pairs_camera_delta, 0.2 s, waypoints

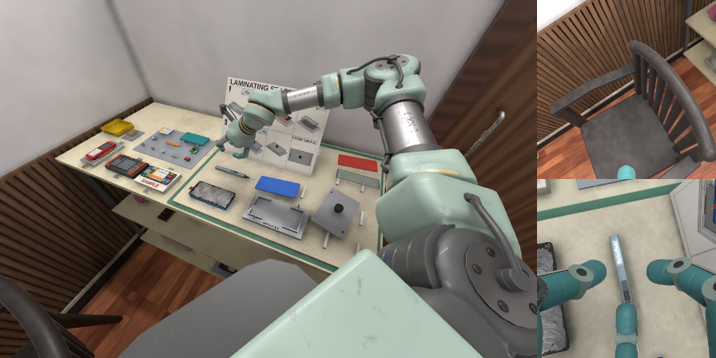R -134 -108 697, -49 29 82, 83 -14 54, 37, tips 0 -26 147, 23 13 147, -23 13 147. L -589 220 123, -60 -1 80, 58 -70 43, 142, tips 0 82 147, 71 -41 147, -71 -41 147. Base. Head -33 47. Camera 577, 0 -68 -73

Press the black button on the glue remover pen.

R: position x=-2 y=+12 z=+15 grip=+1 index index_x=+0 index_y=+0 index_z=+0 middle middle_x=+0 middle_y=+0 middle_z=+0 | L: position x=+0 y=+0 z=+0 rotation rx=+0.1 ry=+0.0 rz=+0.0 | base forward=+0 left=+0 turn_left=+0.0
